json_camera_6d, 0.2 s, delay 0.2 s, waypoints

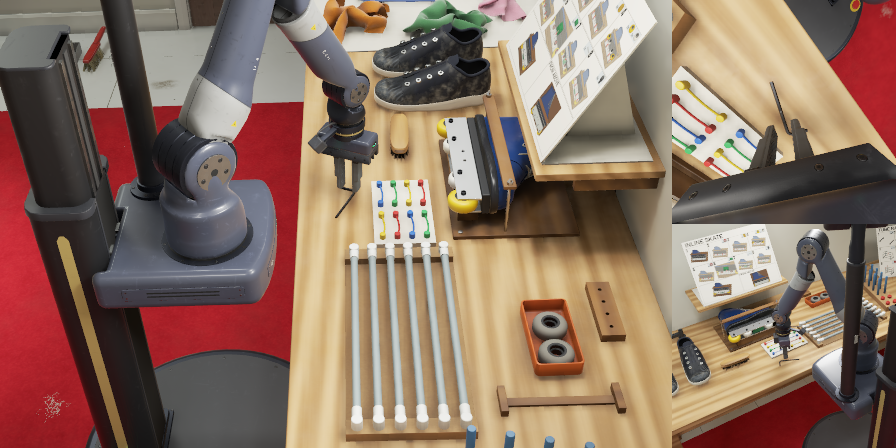R 26 -82 1842, 3 78 63, -90 -25 35, 22. Base. Camera 1144, -4 -77 -63
{"arm": {"position": [0.026, -0.082, 1.842], "rotation": [-0.428, 0.578, -0.695, -0.903, -0.246, 0.351], "gripper": 0.022}, "base": [0.000, 0.000, 0.000]}

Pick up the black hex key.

{"arm": {"position": [0.028, -0.063, 1.861], "rotation": [-0.428, 0.577, -0.695, -0.903, -0.246, 0.351], "gripper": 0.022}, "base": [0.000, 0.000, 0.000]}
